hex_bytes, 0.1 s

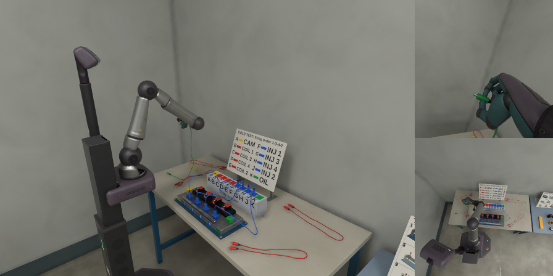R -185 454 1628, -47 67 58, -4 -67 74, 2, tips 19 34 106, 19 57 108, 7 45 63, -10 43 56, -22 42 51. Base. Camera 903, -1 32 95, 100 4 0

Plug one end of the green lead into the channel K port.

83F8AC7647BE82C7ABFFF800800800800800800800800800800800800800800800800800800
